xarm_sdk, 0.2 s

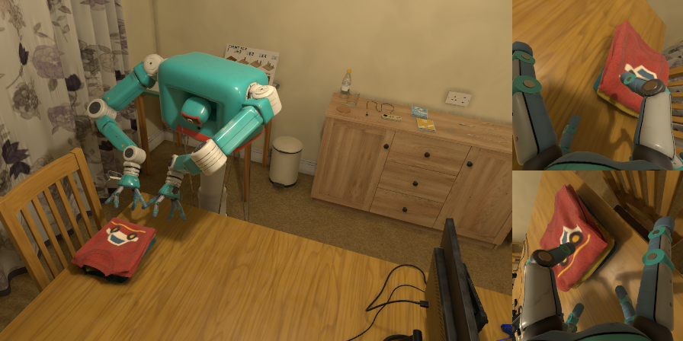R 437 -104 94, 63 31 -71, -74 -4 -67, 86, tips 0 -49 124, 91 0 113, 0 50 123, -96 0 109. L 392 57 97, 69 18 -70, 71 2 71, 86, tips 0 49 123, 96 0 108, 0 -50 123, -96 0 108. Base. Camera 1120 868 1056, -72 -41 -56, -53 84 7
right.set_servo_cartesian([436.8, -104.2, 94.2, -136.9, 11.5, -76.0])
right.set_gripper_position(577)
right.move_thumb(0.0, -49.1, 123.6)
right.move_index(91.2, 0.0, 112.9)
right.move_middle(0.0, 49.9, 122.9)
right.move_ring(-95.9, 0.0, 108.9)
left.set_servo_cartesian([391.8, 57.0, 96.9, 134.7, -6.6, 98.2])
left.set_gripper_position(579)
left.move_thumb(0.0, 49.5, 123.3)
left.move_index(96.1, 0.0, 108.2)
left.move_middle(0.0, -49.7, 122.9)
left.move_ring(-96.2, 0.0, 108.3)
base.move(0.0, 0.0, 0.0)

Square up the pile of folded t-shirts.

right.set_servo_cartesian([416.9, -112.3, 105.4, -141.1, 10.9, -76.9])
right.set_gripper_position(575)
right.move_thumb(0.0, -49.2, 123.5)
right.move_index(95.2, 0.0, 109.1)
right.move_middle(0.0, 49.5, 122.9)
right.move_ring(-96.3, 0.0, 108.8)
left.set_servo_cartesian([366.3, 81.5, 108.1, 138.8, -5.6, 97.7])
left.set_gripper_position(577)
left.move_thumb(0.0, 49.8, 123.3)
left.move_index(96.2, 0.0, 108.1)
left.move_middle(0.0, -50.1, 123.2)
left.move_ring(-96.0, 0.0, 108.8)
